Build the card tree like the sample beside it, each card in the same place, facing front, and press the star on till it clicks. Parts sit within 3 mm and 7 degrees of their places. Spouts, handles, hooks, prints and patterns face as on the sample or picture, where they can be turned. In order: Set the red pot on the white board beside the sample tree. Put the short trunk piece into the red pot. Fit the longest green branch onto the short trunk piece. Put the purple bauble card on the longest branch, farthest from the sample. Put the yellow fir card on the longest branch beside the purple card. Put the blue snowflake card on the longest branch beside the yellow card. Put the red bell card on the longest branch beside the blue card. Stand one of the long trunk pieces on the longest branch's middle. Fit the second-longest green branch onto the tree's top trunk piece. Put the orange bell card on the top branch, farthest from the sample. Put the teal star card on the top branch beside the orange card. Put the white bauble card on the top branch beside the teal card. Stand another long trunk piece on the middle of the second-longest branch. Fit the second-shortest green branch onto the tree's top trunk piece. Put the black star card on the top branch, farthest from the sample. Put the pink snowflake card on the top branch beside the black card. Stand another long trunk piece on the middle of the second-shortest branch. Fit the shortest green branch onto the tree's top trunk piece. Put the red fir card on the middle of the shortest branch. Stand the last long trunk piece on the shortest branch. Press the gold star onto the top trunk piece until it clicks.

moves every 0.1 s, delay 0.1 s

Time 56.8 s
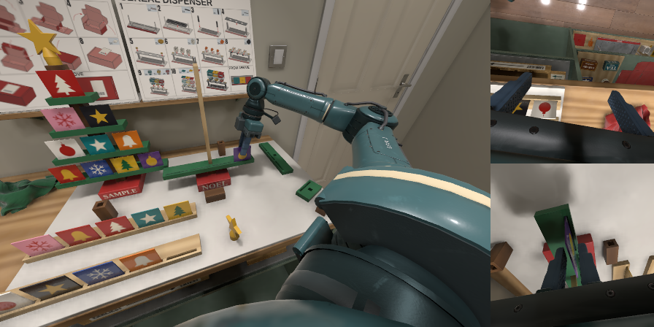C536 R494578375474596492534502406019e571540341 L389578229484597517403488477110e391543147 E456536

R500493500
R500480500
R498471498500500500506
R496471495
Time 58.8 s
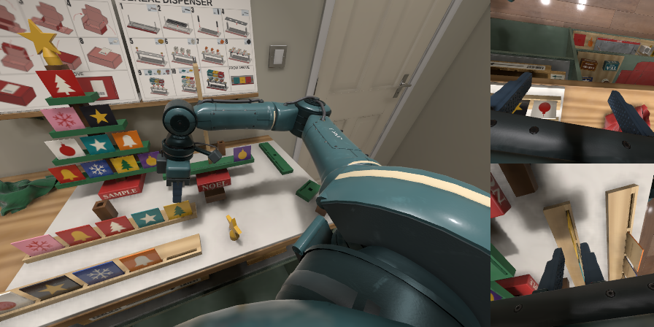C536 R450583324476597491533500406025e536538349 L389578229484597517403488477110e391543147 E456536

hold
hold
hold
R501512500501500501500
R502523500501499501500
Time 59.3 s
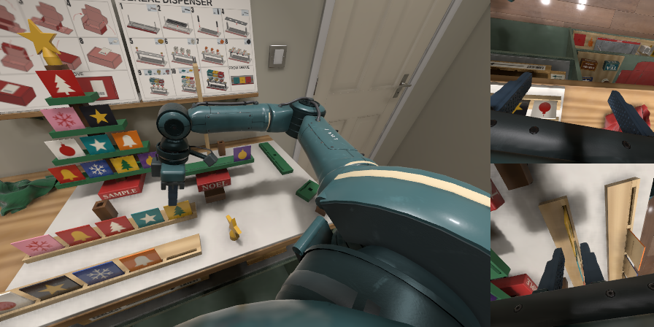C536 R450584323475597492533500406025e536539349 L389578229484597517403488477110e391543147 E456536

R502524500501499501500e503508500
R501517500e502504500
R500509500
hold
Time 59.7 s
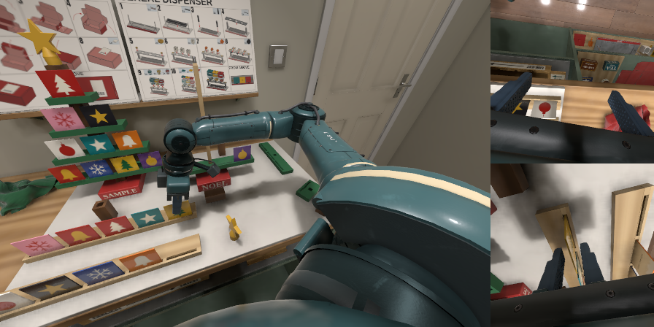C536 R450592323474596492534502406025e536541349 L389577229484597517403488477110e391543147 E456536

hold
R500500500500500500476
hold
hold
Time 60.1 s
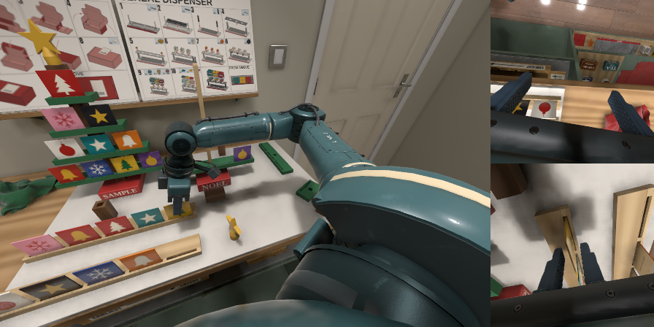C536 R450593323474596493534502406020e536541349 L389577229484597517403488477110e391543147 E456536

hold
hold
hold
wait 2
R500490500
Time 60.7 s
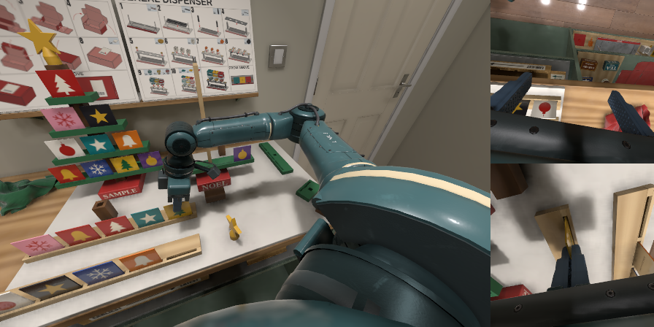C536 R450593323474596493534502406002e536541349 L389577229484597517403488477110e391543147 E456536

R502479501
R509472506500501500500
R519471512
R530470518499501500500
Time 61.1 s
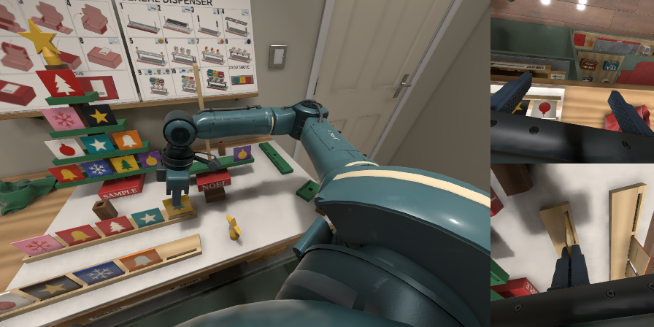C536 R453584325474596493533502406002e541538349 L389577229484597517403488477110e391543147 E456536

R538471523499501499500
R539475530e540494493
R538480536500501500500e537496491
R535486542e531500491
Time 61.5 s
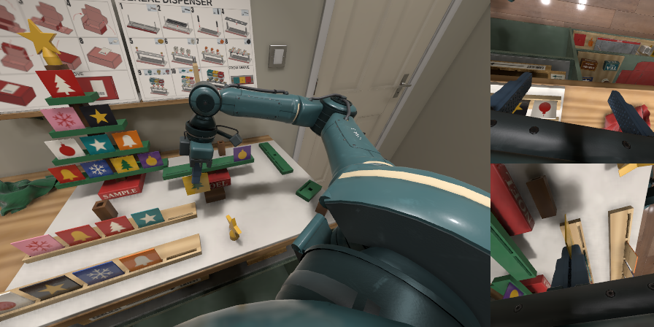C536 R468573336474596492532501405002e558536346 L389578229484597517403488477110e391543147 E456536

R530492545500500499500e524500492
R519498547e508501497
R507503548e495503502
R496507544500499499500e486503505
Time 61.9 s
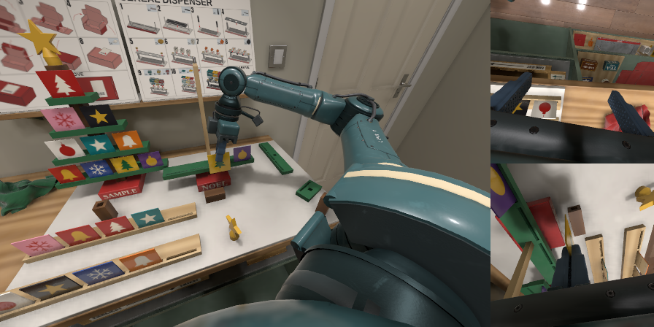C536 R478569353475596492532501405002e564536344 L389577229484597517403488477110e391543147 E456536

R491509537e481500506
R492507522
R496502508500500500500
hold
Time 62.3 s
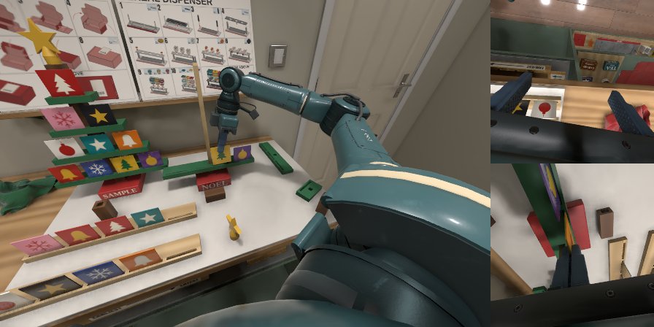C536 R476572369476597492533500405001e557536346 L389577229484597517403488477110e391543147 E456536

R500500499
hold
R500501500501500501500
R500502501501500502500
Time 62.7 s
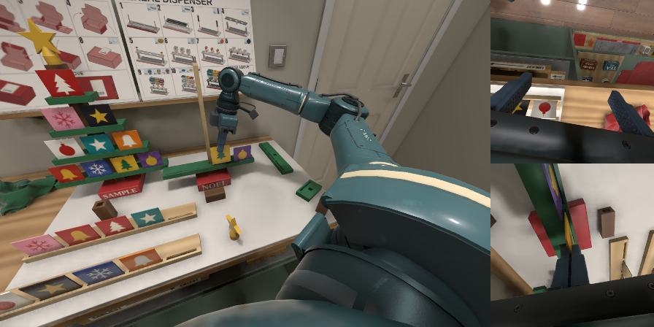C536 R476572368476597492533500405001e558536346 L389577229484597517403488477110e391543147 E456536

R500503501
R500504501500500501500
R500504500
R501503500
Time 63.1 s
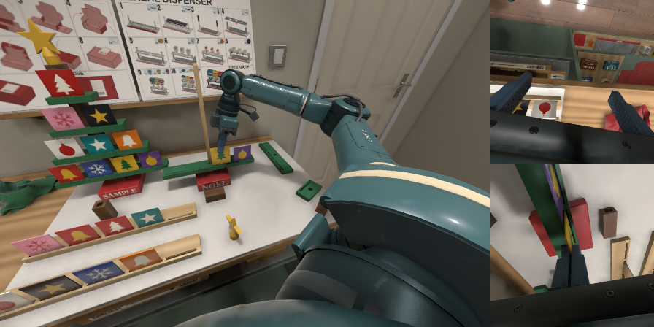C536 R476573369474596492533501406001e559537346 L389577229484597517403488477110e391543147 E456536

R500503500
R500504500
R500505500
R500505500
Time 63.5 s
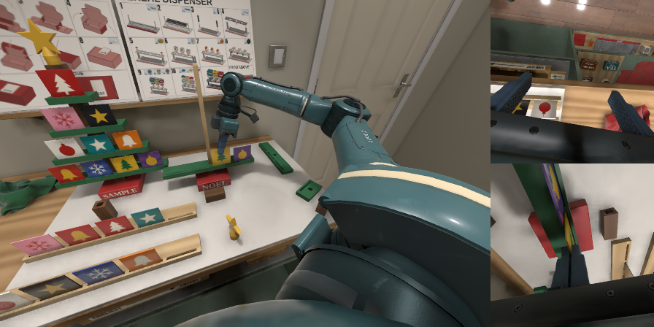C536 R476575369474596492533501406001e559538346 L389577229484597517403488477110e391543147 E456536

R500503500
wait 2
R500501500
R500502500
hold
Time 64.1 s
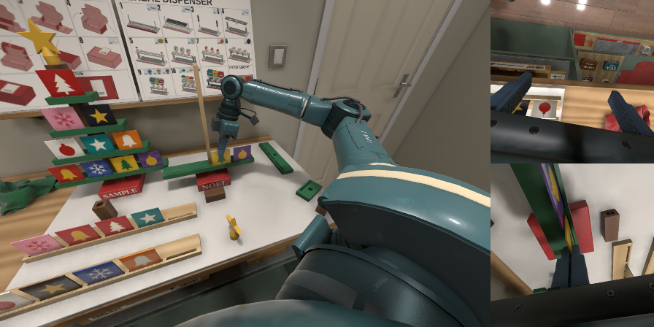C536 R476576369473596492533501406001e559538346 L389577229484597517403488477110e391543147 E456536

R500502500500500500517
hold
hold
hold
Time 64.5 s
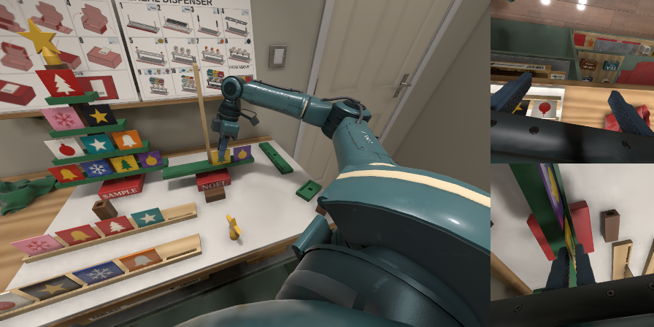C536 R476576369473596492533501406018e559538346 L389577229484597517403488477110e391543147 E456536

R500497500
R500485500
R500472499500500500506
R502468494500500499500
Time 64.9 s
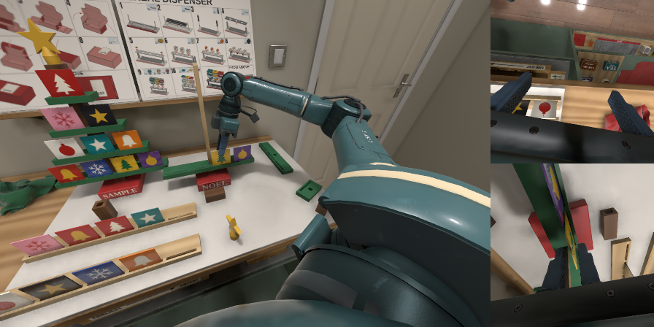C536 R476570369473596492533501406021e558537346 L389577229484597517403488477110e391543147 E456536

R506472486501499498500
R511479473501499496500
R513485460501500495500e513492495
R503490453502500495500
